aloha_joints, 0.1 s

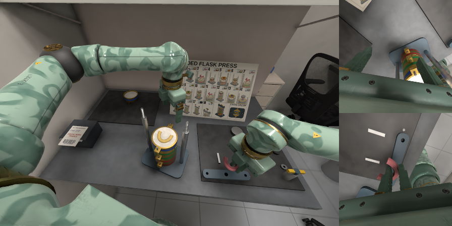R joints 92 34 -100 119 -129 98 98, 381 -115 97, 0 -1 -100, -67 -74 1, 15. L joints 98 38 -92 102 127 -109 59, 472 166 179, 0 1 -100, -64 -77 0, 101. Torso joints 360. Base. Camera 133 31 538, 64 27 -72, 39 -92 0
[1.717, 0.664, -1.605, 1.785, 2.214, -1.903, 1.037, 0.92, 1.603, 0.599, -1.745, 2.071, -2.246, 1.707, 1.707, 0.14, 0.360, 0.000, 0.000, 0.000]

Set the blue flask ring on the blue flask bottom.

[1.655, 0.725, -1.609, 1.773, 2.126, -1.857, 1.031, 0.92, 1.598, 0.603, -1.738, 2.088, -2.242, 1.711, 1.725, 0.09, 0.360, 0.000, 0.000, 0.000]
